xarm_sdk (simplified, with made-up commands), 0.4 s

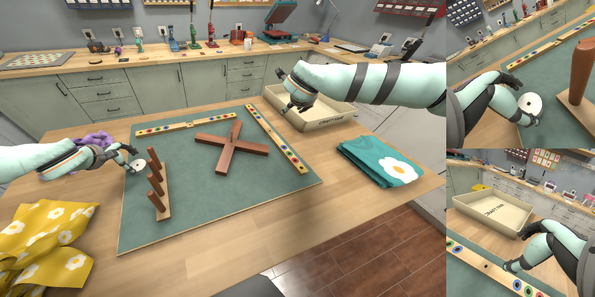R 607 -288 165, 43 11 -90, 26 -97 1, 59, tips 13 3 105, 20 75 105, 5 76 105. L 509 266 52, 10 -36 -93, -96 -26 0, 69, tips 12 1 104, 20 -80 105, 6 -80 105. Base. Head -5 37. Camera 176 -6 456, 68 -6 -73, -8 -100 2
right.set_servo_cartesian([607.4, -288.5, 164.7, 179.6, -26.5, 15.0])
right.set_gripper_position(626)
right.move_thumb(12.8, 3.5, 104.8)
right.move_index(19.6, 75.3, 105.4)
right.move_middle(5.2, 75.6, 105.1)
left.set_servo_cartesian([508.8, 266.2, 51.8, -179.9, -21.9, -74.8])
left.set_gripper_position(723)
left.move_thumb(12.4, 1.2, 104.2)
left.move_index(19.9, -79.7, 105.4)
left.move_middle(5.6, -80.2, 105.2)
base.move(0.0, 0.0, 0.0)
head.move(-4.6, 36.6)

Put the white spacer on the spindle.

right.set_servo_cartesian([607.6, -288.5, 164.5, 179.6, -26.4, 15.0])
right.set_gripper_position(632)
right.move_thumb(12.9, 3.3, 104.8)
right.move_index(19.6, 75.5, 105.4)
right.move_middle(5.2, 76.1, 105.1)
left.set_servo_cartesian([508.9, 264.5, 50.7, -179.9, -21.8, -74.7])
left.set_gripper_position(726)
left.move_thumb(12.4, 1.1, 104.1)
left.move_index(19.8, -80.1, 105.6)
left.move_middle(5.4, -79.9, 104.9)
base.move(0.1, 0.2, 0.0)
head.move(-4.5, 36.5)
